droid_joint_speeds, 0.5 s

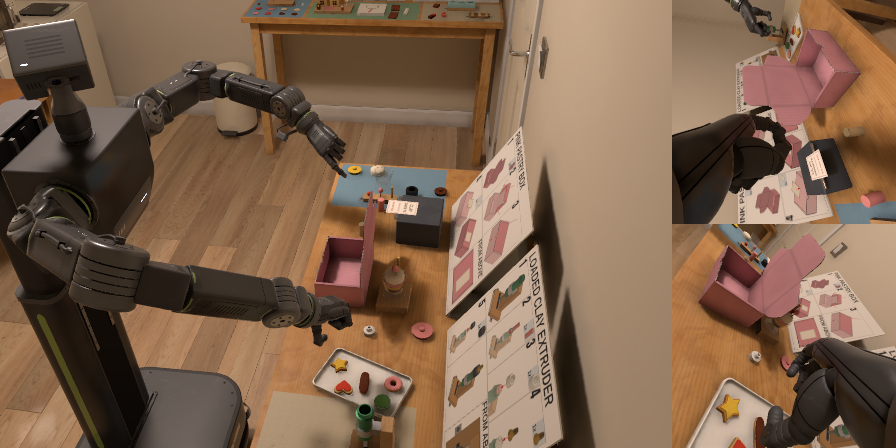R joints 116 40 -145 97 -44 9 137, 580 -170 115, 20 1 -98, 54 83 12, 23, tips 14 15 90, 13 64 91, 5 37 62, -8 34 55, -18 33 50. L joints 26 82 -29 116 80 -34 -52, 530 340 189, 65 22 -73, -36 93 -5, 0, tips 28 -66 79, 25 -92 102, 4 -34 54, -8 -31 50, -18 -32 45. Torso joints 701. Base. Camera 737 -993 1029, -14 78 -61, 99 14 -4

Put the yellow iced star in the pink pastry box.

[-0.04, 0.01, 0.06, -0.02, -0.27, 0.08, 0.26, 0.71, 0.000, 0.000, 0.000, 0.000, 0.000, 0.000, 0.000, 0.000, 0.000, 0.000, 0.000, 0.000, 0.000, 0.000, 0.000, 0.02, -0.01, 0.00, -0.03, 0.07, -0.05, -0.04, 1.00, 0.000, 0.000, 0.000, 0.000, 0.000, 0.000, 0.000, 0.000, 0.000, 0.000, 0.000, 0.000, 0.000, 0.000, 0.000, 0.000, 0.000, 0.000, 0.000]
